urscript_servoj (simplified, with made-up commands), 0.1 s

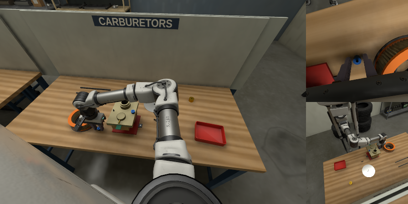R joints -18 89 -102 98 -92 77 -83, 449 476 14, -1 1 -100, -32 95 1, 30. Torso joints 644. Base. Head 26 47. Camera 242 35 636, 61 30 -73, 44 -90 0
servoj([-0.3068, 1.5581, -1.7818, 1.7110, -1.6111, 1.3496, -1.4413])
rq_move(185)
set_torso([0.644])
set_base([0.000, 0.000, 0.0000])
set_head([0.4501, 0.8194])

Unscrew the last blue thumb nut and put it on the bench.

servoj([-0.2966, 1.6083, -1.7295, 1.7322, -1.5592, 1.3938, -1.2773])
set_head([0.4526, 0.8191])
